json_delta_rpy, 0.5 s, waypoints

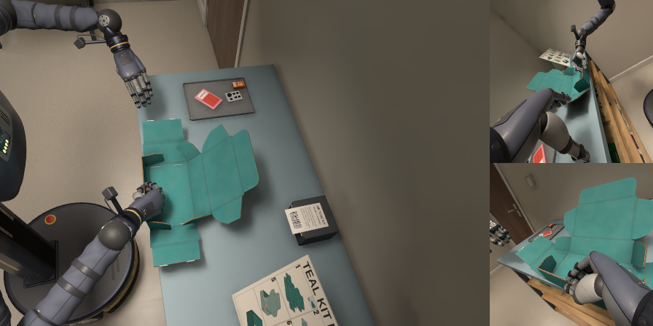R 382 -41 914, -12 76 -64, 99 15 0, 0, tips 15 40 123, 20 52 124, 4 52 124, -12 50 119, -27 51 109. L 389 265 970, 14 -25 -96, -23 93 -27, 96, tips 15 12 123, 21 -106 124, 4 -106 125, -12 -107 122, -27 -101 104. Camera 429 -511 1873, 24 45 -86, 96 -25 14

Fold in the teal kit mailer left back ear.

{"right": {"position": {"x": 34.9, "y": -5.3, "z": 0.0}, "rotation": {"roll": 0.0, "pitch": -0.1, "yaw": 3.6}, "thumb": {"thumb_x": 1.1, "thumb_y": 28.6, "thumb_z": -13.8}, "index": {"index_x": -0.6, "index_y": -16.7, "index_z": -8.0}, "middle": {"middle_x": 0.8, "middle_y": -5.4, "middle_z": -2.6}, "ring": {"ring_x": 0.3, "ring_y": -0.8, "ring_z": -0.3}, "little": {"little_x": 0.0, "little_y": 0.1, "little_z": 0.0}}, "left": {"position": {"x": 0.5, "y": -0.1, "z": -0.2}, "thumb": {"thumb_x": 0.4, "thumb_y": -0.5, "thumb_z": 0.2}, "index": {"index_x": -0.1, "index_y": 0.0, "index_z": 0.1}, "middle": {"middle_x": 0.1, "middle_y": -0.2, "middle_z": 0.0}, "ring": {"ring_x": 0.0, "ring_y": 0.7, "ring_z": -0.1}, "little": {"little_x": -0.8, "little_y": -3.2, "little_z": -2.0}}}
